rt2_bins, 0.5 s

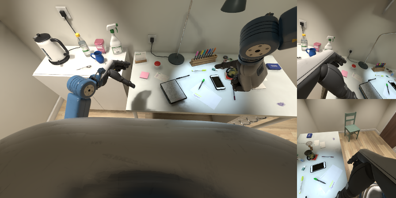R 510 -397 390, 50 3 -86, -48 -82 -31, 97, tips 21 -16 175, 22 143 178, 9 62 105, -14 57 94, -30 55 85. L 569 133 313, 27 -74 -61, -95 -30 -5, 136, tips 21 15 175, 30 -148 177, 6 -149 178, -18 -150 173, -40 -147 146. Camera 122 2 818, 49 2 -87, 4 -100 0

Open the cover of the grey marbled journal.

0 104 154 99 209 147 88 73 128 128 128 128 128 128 128 128 128 128 128 128 128 128 128 128 128 128 128 128 128 0 128 128 128 128 128 128 128 128 128 128 128 128 128 128 128
